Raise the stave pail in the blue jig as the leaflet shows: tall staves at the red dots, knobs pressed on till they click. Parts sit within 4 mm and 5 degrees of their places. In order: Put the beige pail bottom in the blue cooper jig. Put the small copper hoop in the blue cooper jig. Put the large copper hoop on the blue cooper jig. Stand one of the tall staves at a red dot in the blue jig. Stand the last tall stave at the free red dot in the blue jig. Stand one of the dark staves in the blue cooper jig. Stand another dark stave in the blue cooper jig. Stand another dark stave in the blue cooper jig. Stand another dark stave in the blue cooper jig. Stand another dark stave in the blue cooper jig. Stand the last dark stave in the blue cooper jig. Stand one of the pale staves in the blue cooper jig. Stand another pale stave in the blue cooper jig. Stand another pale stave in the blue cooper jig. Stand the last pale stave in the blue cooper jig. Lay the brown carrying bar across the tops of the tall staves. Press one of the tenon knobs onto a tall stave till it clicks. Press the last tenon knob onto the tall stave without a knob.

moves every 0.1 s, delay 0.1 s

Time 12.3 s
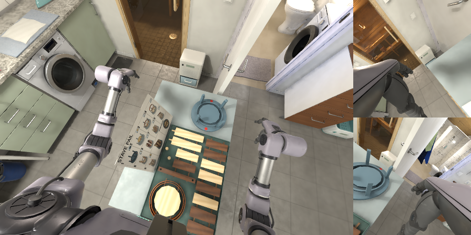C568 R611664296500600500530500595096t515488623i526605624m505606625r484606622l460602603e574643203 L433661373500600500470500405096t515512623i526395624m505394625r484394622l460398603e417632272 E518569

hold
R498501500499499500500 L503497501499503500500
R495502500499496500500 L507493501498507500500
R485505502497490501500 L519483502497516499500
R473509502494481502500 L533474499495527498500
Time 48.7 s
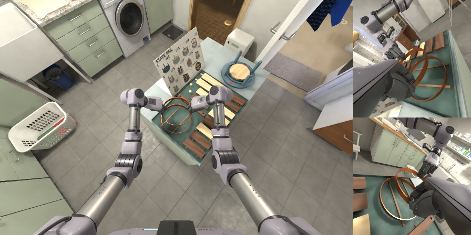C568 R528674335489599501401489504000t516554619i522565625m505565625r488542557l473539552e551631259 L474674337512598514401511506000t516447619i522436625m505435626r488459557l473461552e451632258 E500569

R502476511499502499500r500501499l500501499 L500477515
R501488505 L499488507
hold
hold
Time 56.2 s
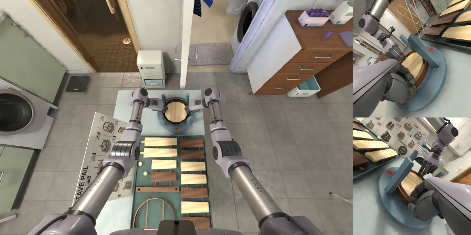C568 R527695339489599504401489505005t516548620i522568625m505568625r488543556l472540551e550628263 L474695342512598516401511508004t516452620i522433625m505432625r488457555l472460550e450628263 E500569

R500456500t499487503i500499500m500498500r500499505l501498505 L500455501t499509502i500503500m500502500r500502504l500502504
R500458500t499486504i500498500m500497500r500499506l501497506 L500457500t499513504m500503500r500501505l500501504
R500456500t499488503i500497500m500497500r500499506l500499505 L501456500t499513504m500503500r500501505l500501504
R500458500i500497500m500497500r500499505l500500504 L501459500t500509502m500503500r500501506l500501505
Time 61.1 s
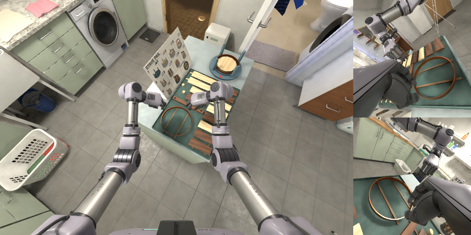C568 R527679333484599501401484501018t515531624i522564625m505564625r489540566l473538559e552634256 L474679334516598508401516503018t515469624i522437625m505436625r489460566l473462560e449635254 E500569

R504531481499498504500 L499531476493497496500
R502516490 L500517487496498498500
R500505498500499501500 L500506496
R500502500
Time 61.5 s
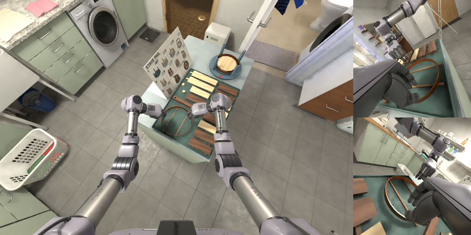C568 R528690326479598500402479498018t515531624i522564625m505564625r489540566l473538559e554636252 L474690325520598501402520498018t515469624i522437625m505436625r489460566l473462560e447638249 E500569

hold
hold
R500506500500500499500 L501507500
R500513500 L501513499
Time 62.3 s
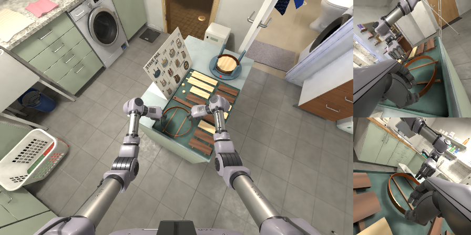C568 R528697326479598499402479497018t515531624i522564625m505564625r489540566l473538559e554635254 L474697325520598500402520498018t515469624i522437625m505436625r489460566l473462560e447637250 E500569

R500512500 L500512500
R500510500 L500510500500500500500
R500508501 L500508500
R500506500 L500506500
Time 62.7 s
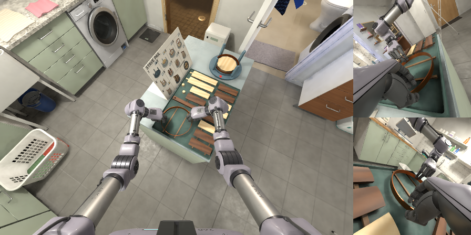C568 R528702326479598500402479497018t515531624i522564625m505564625r489540566l473538559e554634256 L474702325521598500402521498018t515469624i522437625m505436625r489460566l473462560e447637251 E500569

R500504500
L500501500
R500500500
hold
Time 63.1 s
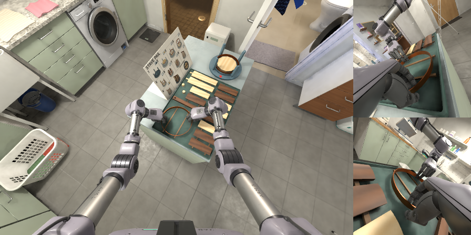C568 R528703326480598500402480497018t515531624i522564625m505564625r489540566l473538559e554633256 L474703325521598500402521498018t515469624i522437625m505436625r489460566l473462560e447636252 E500569

Rt500502500m500498500 L500500500t500499500i500502500m500501500
R500499500t500505500i500496500m500495500 Lt500496500i500505500m500504500
Rt500505500 L500499500i499505500m500504500
R500499500t500505500i500496500m500495500 Lt500496500i499506500m500504500
Rt500505500i500496500m500495500 Lt500496500i499506500m500505500
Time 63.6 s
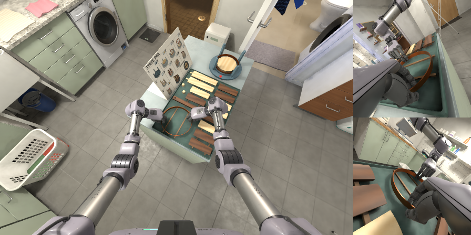C568 R528703326480598500402480497010t515535625i522560625m505559625r489540566l473538559e554633256 L474703325521598501402521498010t515466624i521441626m505440625r489460566l473462560e447636252 E500569

Rt500505500i500496500m500495500 L500500500t500496500i499506500
Rt500505500i500496500m500495500 Lt500496500i499506499m500505500
Rt500505500i500496501m500500499 Lt500496500i500502499m500505500
Rt500502500i500496500m500501499 Lt500496500i500501499m500505500
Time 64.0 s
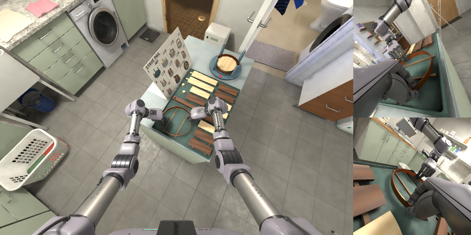C568 R528703326479598500402479497001t515540625i521556625m505555626r489540566l473538559e554634256 L474703325521598500402521498001t515462624i521446626m505445625r489460566l473462560e447636252 E500569

Rt500507498i500497499m500495498 Lt500499499i500503499m500500499
Rt502519492i499491495m500488495r500500498l500500498 Lt501488495i499509497m500505496r500500498l500500499
Rt504530485i499485493m500483492r500500497 Lt503476489i499516494m500511493r500500497l500500497
Rt505532482i499483492m500482490l500500497 Lt504469484i498519491m500515491
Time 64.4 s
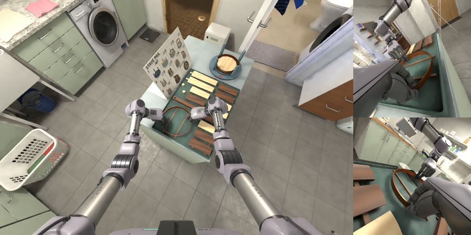C568 R528703326480598500402480497000t515543624i521555625m505555626r489540565l473538558e554634256 L474703325521598500402521498000t515459624i521447626m505447625r489460565l473462559e447636252 E500569

R500499500t505531483r500500497 L500499500r500500497
R500498500m500482490r500500497l500500498 L500498500m500514492r500500497l500500498
R500497500l500500498 L500497500t505471485l500500498
R500495500r500500497l500500498 L500495500r500500497l500500498
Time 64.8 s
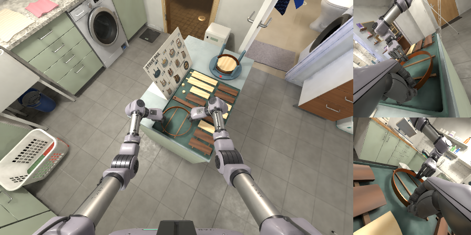C568 R528702326480598500402480497000t515544624i521555625m505555625r489540561l473538555e554634255 L474702325521598500402521498000t515458623i521448625m505448624r489460561l473462556e447636252 E500569

R500491500 L500491500l500500498
R500486501r500501497l500501498 L500486501
R500475503 L500475503r500499498l500499498
R500464507500501500500 L500464508500501500500
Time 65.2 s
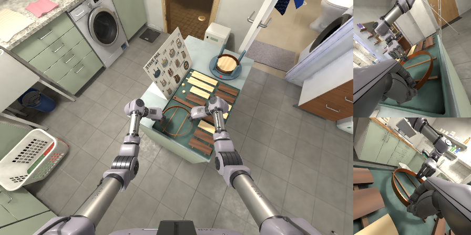C568 R528698326480598500402480497000t515544624i521555625m505555625r488541558l473538553e554635254 L474698325520598500402520498000t515459623i521448625m505448624r489460559l473462554e447637250 E500569

R500459517r500501499l500501498 L500459519
R500460527500501500500 L500460530500501499500r500499498l500499499
R501462533500501500500 L500462535500502499500
R501464532499502500500r500501499l500501500 L500463535
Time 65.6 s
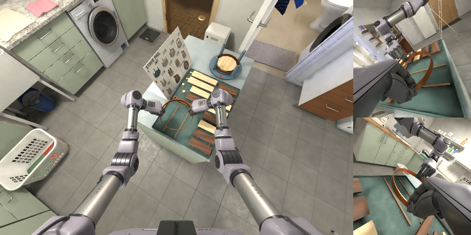C568 R528681334480598500402480499000t515544624i521555625m505555625r488542556l472540551e554630260 L474681334521598500402521499000t515459623i521448625m505448624r488458556l472461552e447631260 E500569

R501466530 L500466533
R500468528500502500500 L500469530500501500500
R500476521 L500476523
R500486512 L500485513500501501500
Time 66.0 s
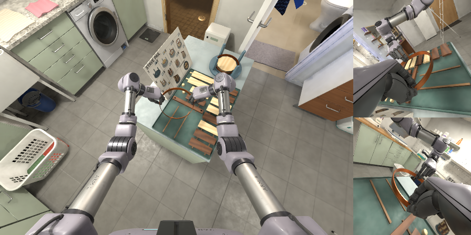C568 R528668346480598500402480501000t515544624i521555625m505555625r488543556l472540551e554621271 L474668347521598500402521501000t515459623i521448625m505448624r488458556l472461552e447619272 E500569

R500495504 L500495504
L500499501
hold
hold
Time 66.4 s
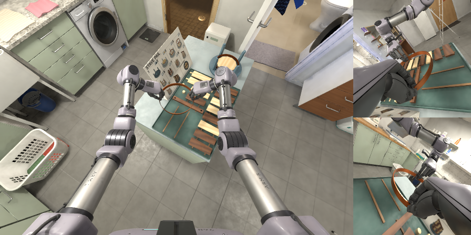C568 R528665348480598500402480501000t515544624i521555625m505555625r488543556l472540551e555619272 L474665349521598499402521502000t515459623i521448625m505448624r488458556l472461552e447617274 E500569

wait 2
B504501497
B511502492
B520504486
B528506481
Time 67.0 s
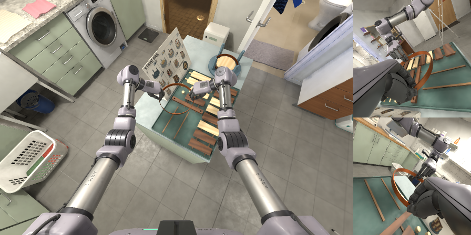C568 R528666348480598500402480501000t515544624i521555625m505555625r488543556l472540551e554619272 L474666349521598499402521502000t515459623i521448625m505448624r488458556l472461552e447617274 E500569

B536507476
R500499501 B543508471
B550510466
B554511462
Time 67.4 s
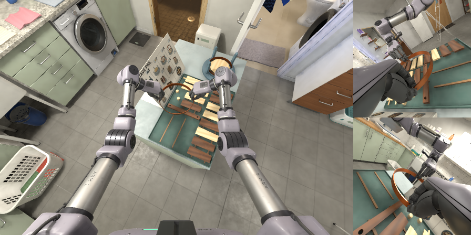C568 R528665348480598501402480501000t515544624i521555625m505555625r488543556l472540551e555619272 L475665349521598500402521502000t515459623i521448625m505448624r488458556l472461552e447617274 E500569

B560511458
B565511455
B567512453
B570512452
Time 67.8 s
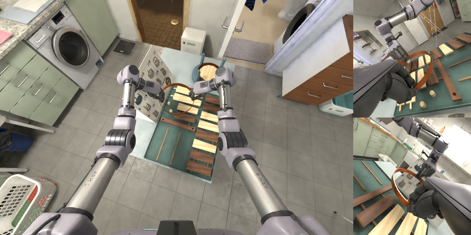C568 R528665348480598501402480501000t515544624i521555625m505555625r488543556l472540551e555619272 L474665349521598499402521502000t515459623i521448625m505448624r488458556l472461552e447617274 E500569

Rt505530484i499483492m500482491 B572512451
B572512450
B571512450
B570513451
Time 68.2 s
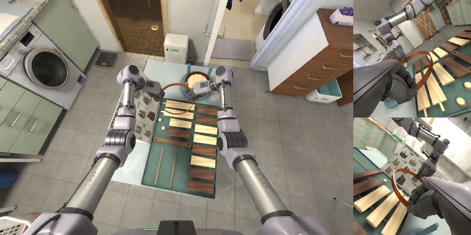C568 R528665348480598500402480501000t515543624i521555625m505555626r488543556l472540551e555619272 L474666349521598499402521502000t515459623i521448625m505448624r488458556l472461552e447617274 E500569

B567512454
Lt506471485i498519491m500513493r500499500l500499499 B565512455
B561511458
B556510461
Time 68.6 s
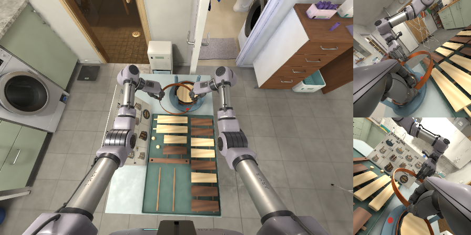C568 R528665348480598501402480501000t515543624i521555625m505555626r488543556l472540551e555619272 L475665349521598499402521502000t515459623i521448625m505448624r488457556l472460551e447617274 E500569

B550509466
B544509469
B537508474
B529506480
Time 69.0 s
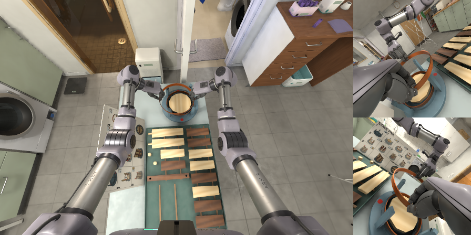C568 R528665349480598501402480501000t515543624i521555625m505555626r488543556l472540551e555619272 L474665349520598499402520502000t515459623i521448625m505448625r488457556l472460551e447617274 E500569

B521504485
B512502491
hold
hold
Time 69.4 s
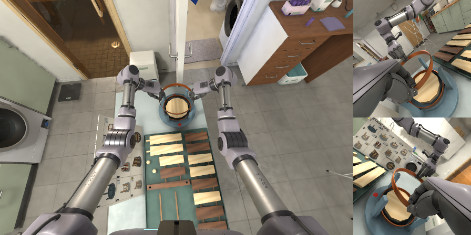C568 R528665348480598500402480501000t515543624i521555625m505555626r488543556l472540551e555619272 L474665349521598499402521502000t515459623i521448625m505448625r488457556l472460551e447617274 E500569

hold
hold
hold
hold
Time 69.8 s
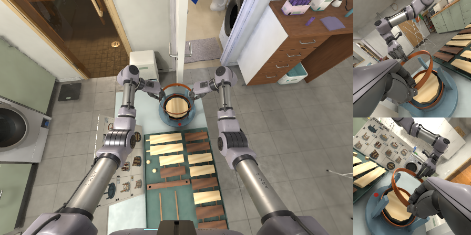C568 R528665348480598500402480501000t515543624i521555625m505555626r488543556l472540551e555619272 L474665349521598499402521502000t515459623i521448625m505448625r488457556l472460551e447617274 E500569

L500500500
R501503500501500500500 L501503500501500500500
R502507500502500500500 L502506500502500500500
R502514499502500500500 L502514499502500500500
R502519499 L502519500502500500500
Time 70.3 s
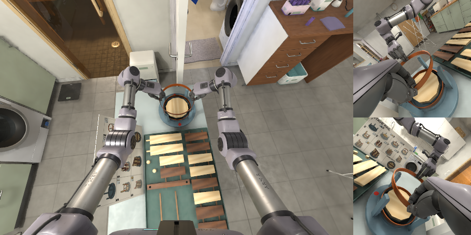C568 R529668348480598502402480501000t515543624i521555625m505555626r488543556l472540551e555620271 L475668349521598501402521502000t515459623i521448625m505448625r488457556l472460551e448618273 E500569

R501516500501501500500 L501516500
R501509501 L500509501
hold
hold
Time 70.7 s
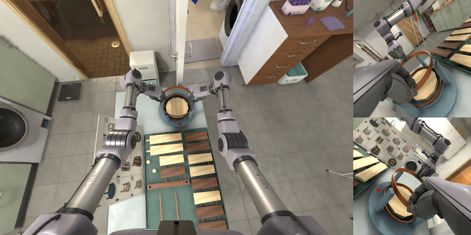C568 R529673348479598503402479501000t515543624i521555625m505555626r488543556l472540551e555620271 L475673349521598502402521502000t515459623i521448625m505448625r488457556l472460551e448618274 E500569

hold
R500500500 L500500500
hold
R500502500 L500502499
R500504500 L500504499
R500504500 L500505499
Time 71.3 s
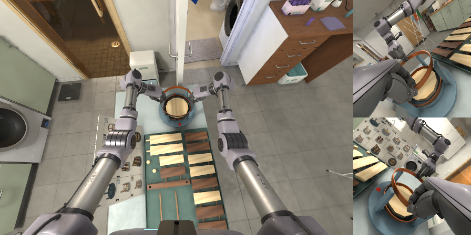C568 R529674348480598503402480501000t515543624i521555625m505555626r488543556l472540551e555620271 L475674349521598502402521502000t515459623i521448625m505448625r488457556l472460551e448618274 E500569

R500504500 L500504500
R500503500 L500503501
R500503500 L500503500
hold
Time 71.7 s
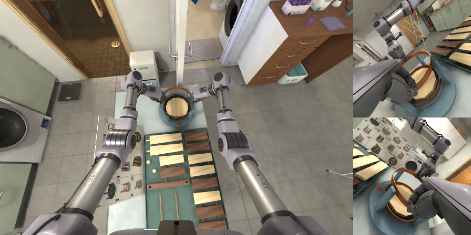C568 R529675348480598504402480501000t515543624i521555625m505555626r488543556l472540551e555620271 L475675349521598502402521502000t515459623i521448625m505448625r488457556l472460551e448617274 E500569

R500502500
Rt505529485i499483492m500482490
hold
R500502500500499500500t504523489i499487494m500486492 Lt503478490i499515494m500510495
Rt501508497i500495498m500495498 Lt501492497i500505498m500503498
Rt499500500i500501500m500501500 Lt500501500i500499500m500499500
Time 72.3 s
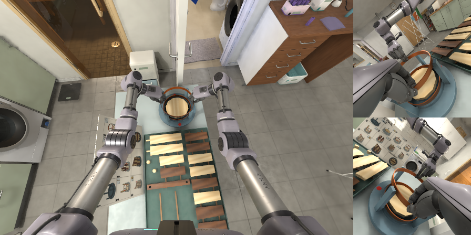C568 R529675348479598504402479500000t515543624i521555625m505554626r488543556l472540551e555619272 L475675349521598502402521502000t515459623i521447626m505447625r488457556l472460551e448618274 E500569

R501501499t499500500 L500501499
Rt500500499i500501500m500501500 Lt500501500
R500501499t500500499 Li500500499m500499500
Rt500497500i500502500m500502500 L500501500t500503500i500498500m500497500
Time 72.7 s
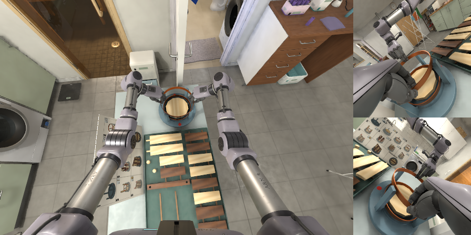C568 R529676348479598504402479500001t515541624i521557625m505557626r488543556l472540551e555620272 L475676349521598502402521502000t515461624i521446626m505446625r488457556l472460551e448618274 E500569

Rt500491500i501507500m500506499r500499503l500499502 L500500500t500507500i501490500m500492500r500501503l500501502
R500499500t500489500i501510500m500508499r500499505l500499504 L500498500t500509500i501488499m500492500r500503506l501502505
R500496500t500492500i501507500m500505499r500499506l500499504 L500496500t500506500i501493499r500503507l501503506
R500492500i500502500r500499506l500499505 L500493500t500503501i500499500r500501506l500502505
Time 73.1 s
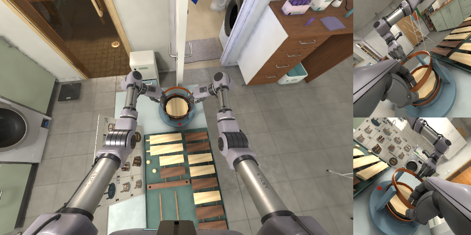C568 R529675348479598504402479500019t515531624i522566625m505564625r488542560l473539555e555620272 L475675349521598502402521502018t515469624i522435625m505438625r489460561l473462555e448618274 E500569

R500486500i500498500r500499505 L500486500r500500504l500500504
R500480500i500497500l500499503 L500480500r500500503
R500477500r500499502l500499502 L501477500
R500478500 L501479500
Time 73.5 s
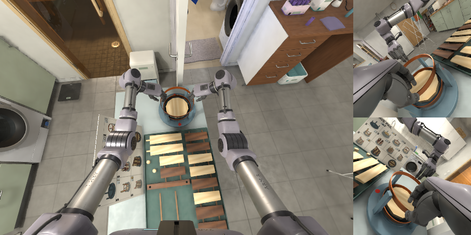C568 R529667348480598504402480500019t515530624i522564625m505564625r489540565l473538559e555621270 L475667349521598503402520502018t515470625i522437625m505437625r489460566l473462559e448619272 E500569

R500484500 L500484500
R499491500 L500490500
R499496500
R500498500 L500499500
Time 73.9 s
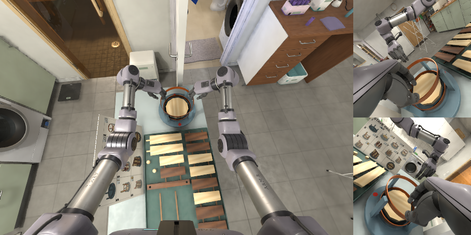C568 R529663348480598504402480500018t515530624i522563625m505564625r489540566l473538559e555621270 L475663349521598502402520502018t515470625i522437625m505437625r489460566l473462559e448619272 E500569

hold
hold
hold
B499506502
B498517504
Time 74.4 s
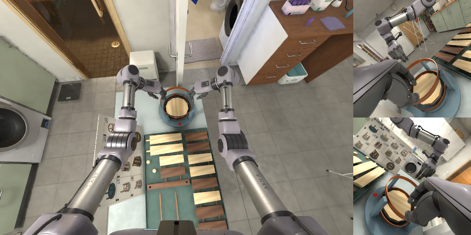C568 R529662348480598503402480500018t515530624i522563625m505564625r489540566l473538559e554621271 L475663349521598502402521502018t515470625i522437625m505437625r489460566l473462559e447619272 E500569

B496530507
B495542510
B494551513
B493559515
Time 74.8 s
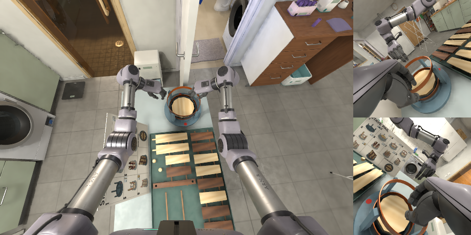C568 R530662348480598503402480500018t515530624i522563625m505564625r489540566l473538559e551621271 L476663349521598502402521502018t515470625i522437625m505437625r489460566l473462559e444619272 E500569

B493563516
B492565516
B492565516
B492562516
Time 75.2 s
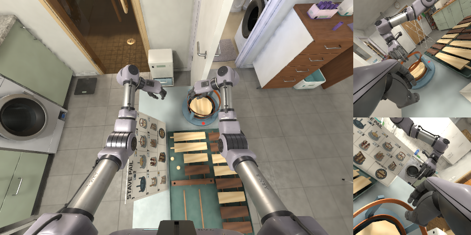C568 R529662348479598503402479500018t515530624i522563625m505564625r489540566l473538559e551621270 L475663349521598502402521502018t515470625i522437625m505437625r489460566l473462559e444619272 E500569

B493558515
B494551513
B495541510
B497530507
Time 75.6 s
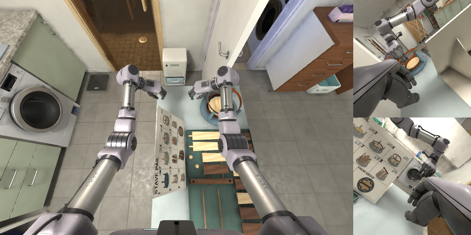C568 R529663348479598503402479500018t515530624i522563625m505564625r489540566l473538559e553621270 L475663349521598502402521502018t515470625i522437625m505437625r489460566l473462559e446619272 E500569

B498517504
hold
hold
hold
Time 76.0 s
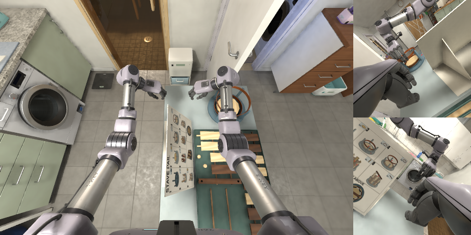C568 R529663348480598503402480500018t515530624i522563625m505564625r489540566l473538559e555621271 L475663349521598502402521502018t515470625i522437625m505437625r489460566l473462559e448619272 E500569

hold
hold
hold
hold
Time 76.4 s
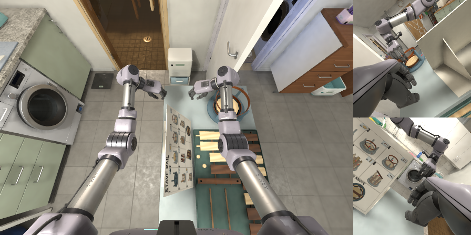C568 R529662348479598503402479500018t515530624i522563625m505564625r489540566l473538559e555621271 L475663349521598502402521502018t515470625i522437625m505437625r489460566l473462559e448619272 E500569

R502503495499502499500t500497500i500504500m500503500
R505508488497506497500t500493500i501507500m500506500
R511519473494514494500t500490500i501510500m500509500
R517528459491523492500t500489500i501511500m500511500
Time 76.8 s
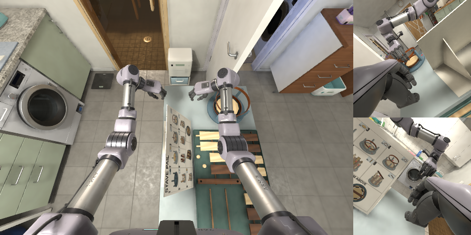C568 R531665345483598502402483507027t515526624i522568625m505568625r489540566l473538559e555628264 L475663349521598502402521502018t515470625i522437625m505437625r489460566l473462559e448619272 E500569

R520533450490529491500t500489500i501511500m500511500
R522532448490532492500t500489500i501511500m500511500
R523530450491534493500t500490500i501509500m500509500
R526529450493535494500m500506500
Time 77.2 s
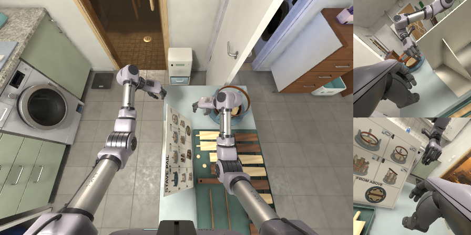C568 R540678324493600493413497549055t515512624i524582625m505582625r489540566l473538559e555643236 L475663349521598502402521502018t515470625i522437625m505437625r489460566l473462559e448619272 E500569

R526526452495535495500
R528523454497535495500
R531520454499536495500
R534518452501536495500
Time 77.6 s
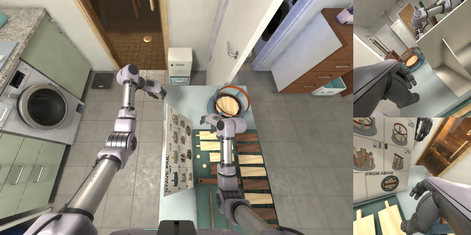C568 R552688304495599490449507586063t515508624i524586625m505586625r489540566l473538559e555649207 L475663349521598502402521502018t515470625i522437625m505437625r489460566l473462559e448619272 E500569

R534513452504533495500
R532508455506530495500
R523504468506521496500
R514501481504512497500
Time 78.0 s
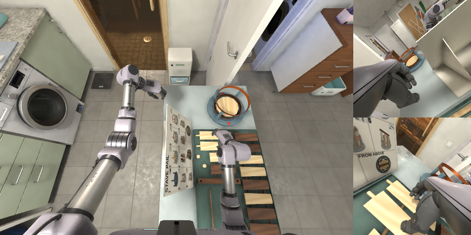C568 R565692285498600497493503600063t515508624i524586625m505586625r489540566l473538559e555644181 L475663349521598502402521502018t515470625i522437625m505437625r489460566l473462559e448619272 E500569

R506500494502505498500
hold
hold
hold
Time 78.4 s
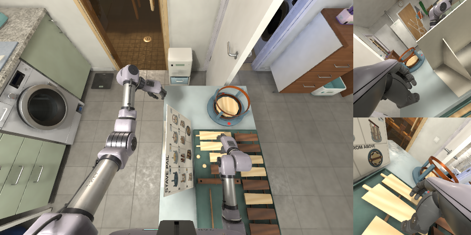C568 R568692282500600500501500600063t515508624i524586625m505586625r489540566l473538559e555644178 L475663349521598502402521502018t515470625i522437625m505437625r489460566l473462559e448619272 E500569

R500506500t500504500i500498500m500498500
R500511500500501500500t501503500i500499500m500499500
R500514500t501509500i500496500m500497500r500500499l500500499
R500515500t500501500i500498500m500499500r500501500l500500501
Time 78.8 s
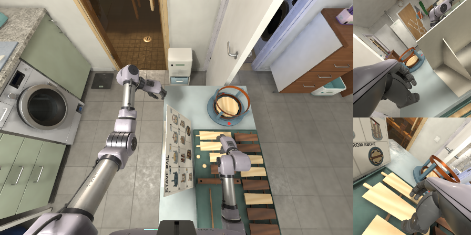C568 R568695282500600500501500600060t515510624i524585625m505585625r489540566l473538559e555644179 L475663349521598502402521502018t515470625i522437625m505437625r489460566l473462559e448619272 E500569

R500514500t500503500i500498500m500498500l500500501
R500513500t500498500r500500501
R500511500
R500509500t500498500m500499500l500500499
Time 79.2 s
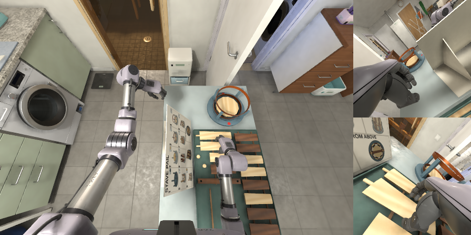C568 R568701282500600500501500600055t515513624i524583625m505583625r489540566l473538560e555644179 L475663349521598502402521502018t515470625i522437625m505437625r489460566l473462559e448619272 E500569

R500506500
R500504500
R500502500
hold
